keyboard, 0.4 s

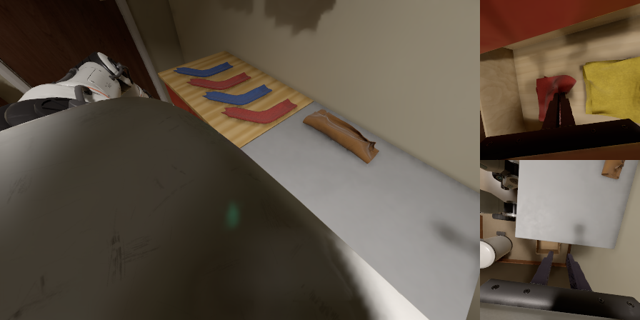R 475 265 -43, 10 99 9, 77 -14 63, 34. L -357 689 614, -15 94 31, 63 33 -71, 4. Base. Head 50 55. Camera 1177, 0 82 57, 100 0 0

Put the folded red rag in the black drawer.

L> d5 f8 s7 k1 l1
